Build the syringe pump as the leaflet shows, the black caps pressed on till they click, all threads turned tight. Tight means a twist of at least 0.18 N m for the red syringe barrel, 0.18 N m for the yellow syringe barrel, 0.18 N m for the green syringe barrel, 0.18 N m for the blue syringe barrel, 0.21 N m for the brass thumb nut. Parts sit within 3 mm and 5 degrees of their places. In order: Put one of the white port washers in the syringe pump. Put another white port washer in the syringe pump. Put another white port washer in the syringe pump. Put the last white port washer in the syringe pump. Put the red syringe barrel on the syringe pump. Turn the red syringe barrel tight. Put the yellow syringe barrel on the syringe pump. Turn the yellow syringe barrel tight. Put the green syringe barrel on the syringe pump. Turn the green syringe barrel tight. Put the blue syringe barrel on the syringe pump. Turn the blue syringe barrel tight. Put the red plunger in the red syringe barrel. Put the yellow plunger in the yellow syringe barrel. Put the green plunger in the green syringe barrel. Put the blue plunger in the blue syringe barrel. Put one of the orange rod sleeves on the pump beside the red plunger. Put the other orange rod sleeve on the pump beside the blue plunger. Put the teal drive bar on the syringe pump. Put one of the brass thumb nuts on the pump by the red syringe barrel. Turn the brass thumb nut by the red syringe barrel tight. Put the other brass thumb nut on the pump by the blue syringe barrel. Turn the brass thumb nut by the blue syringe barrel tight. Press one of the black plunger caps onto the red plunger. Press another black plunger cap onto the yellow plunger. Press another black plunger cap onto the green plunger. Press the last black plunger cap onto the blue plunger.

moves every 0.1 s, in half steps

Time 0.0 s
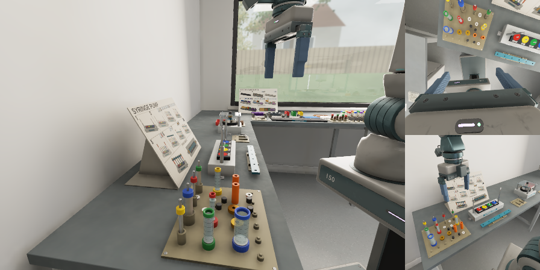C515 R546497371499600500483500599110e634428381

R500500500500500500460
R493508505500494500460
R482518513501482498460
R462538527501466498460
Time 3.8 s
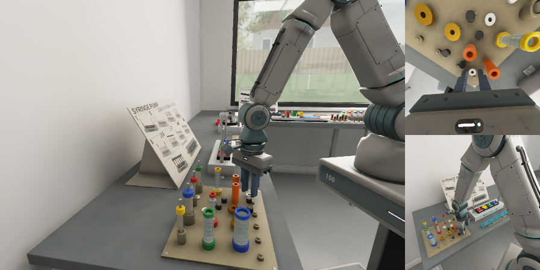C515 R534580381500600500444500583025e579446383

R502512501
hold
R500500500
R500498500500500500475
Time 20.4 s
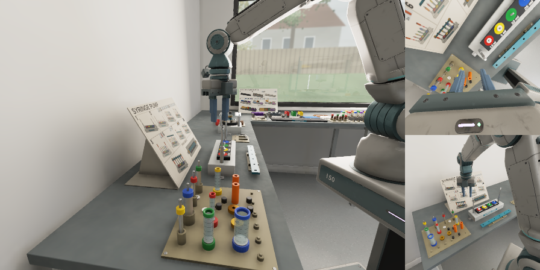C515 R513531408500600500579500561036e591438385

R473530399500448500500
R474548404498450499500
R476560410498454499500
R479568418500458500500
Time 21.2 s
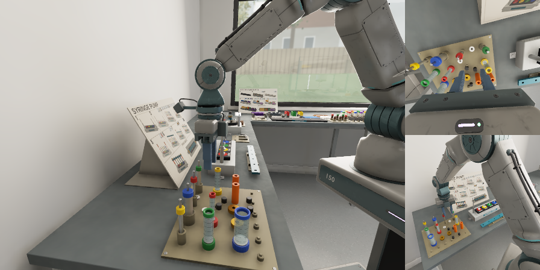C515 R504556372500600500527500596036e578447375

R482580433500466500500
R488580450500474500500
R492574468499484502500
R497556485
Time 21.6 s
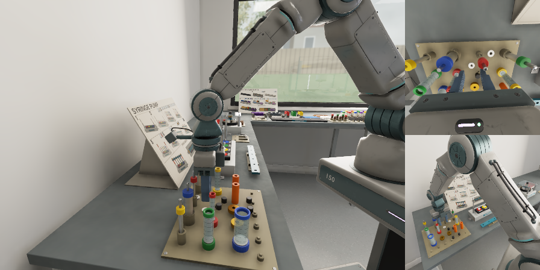C515 R502570363500600500511500599036e569455371

R497534496500498500500
R500514500
hold
hold
hold
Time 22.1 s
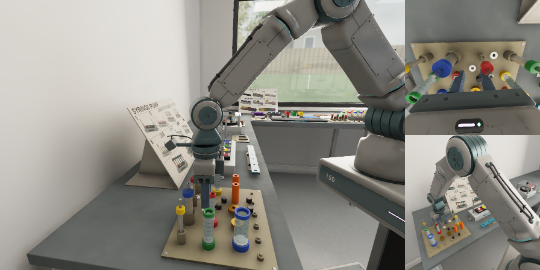C515 R501575363500600501510499599036e567457370

R500514500
R500530500
R500536500498500499500
R500528500
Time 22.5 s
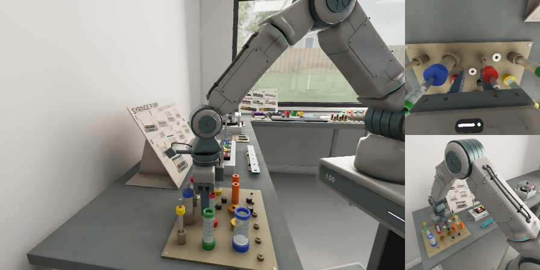C515 R501580363500600500510500599036e564460370

hold
R500506500
R500500500
R500500500500500500464
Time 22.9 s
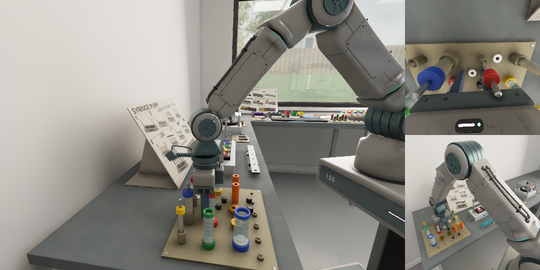C515 R501582363500600500510500599036e563461371

hold
hold
hold
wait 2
R500486500
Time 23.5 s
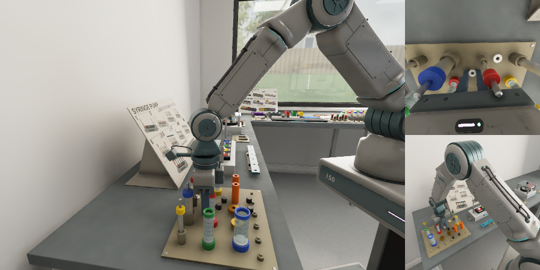C515 R501582363500600500510500599017e563461370

R502468501
R502438505
R503416511
R505402528
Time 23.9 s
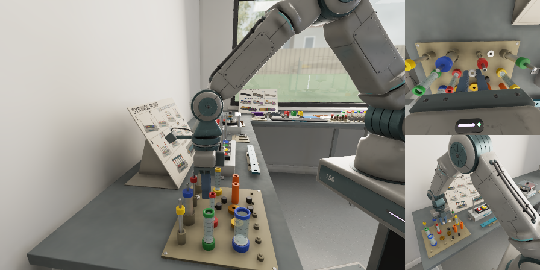C515 R502568364500600500510500599017e569455372

R511402547
R517408566500502500500
R518414576
R519418578500502500500
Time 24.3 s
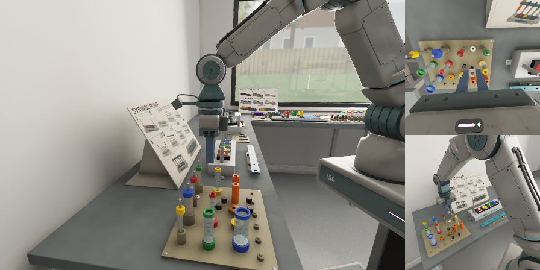C515 R505549378500600500511500599017e579446378

R518420580
R520422581501502498500
R520428586
R523442592500502500500
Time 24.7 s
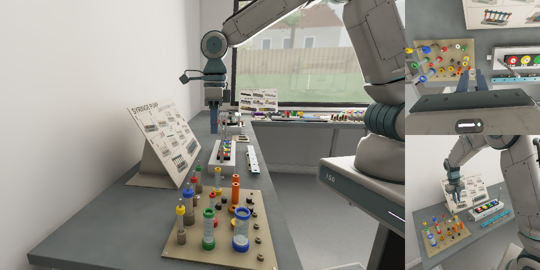C515 R509534395500600500512500599017e588440384

R524458602500504500500
R528478608
R525494609
R527502610500502500500
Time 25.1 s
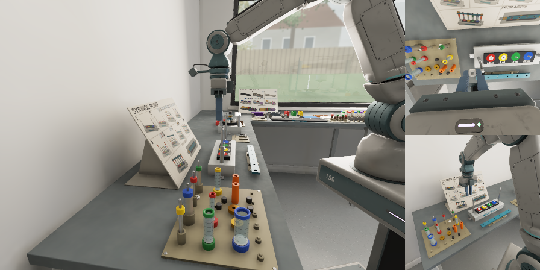C515 R514530417500600500514500599017e592438390

R526506612
R527518610500502500500
R525534605500502500500
R523552596
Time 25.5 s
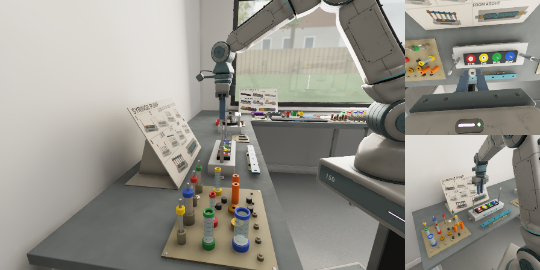C515 R519535439500600499515501599017e590440398

R521564591500502500500
R521574584
R519578578502502501500
R517580566502502501500
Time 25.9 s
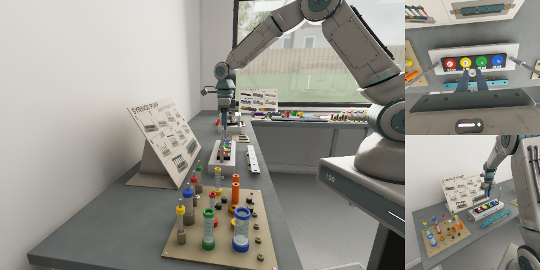C515 R523550456500600500516500599017e585446408

R514576553e477534547
R508558532
R502534513
R500514500
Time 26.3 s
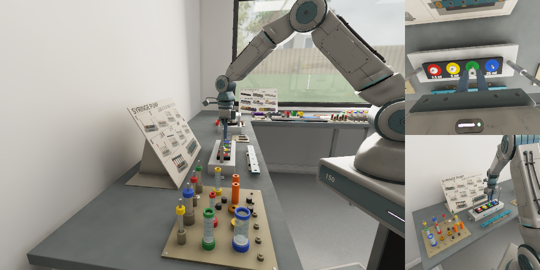C515 R525560462500600500517500599017e581452415

hold
hold
hold
R501508498
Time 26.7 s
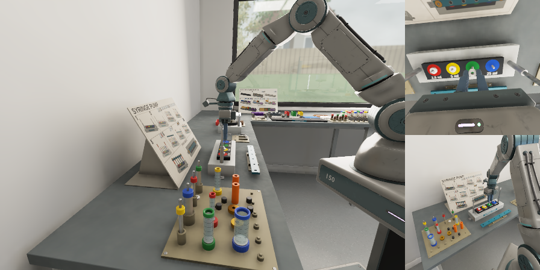C515 R525561462500600500517500599017e580452415

R501518498
R500522500
R500520500
R500518500
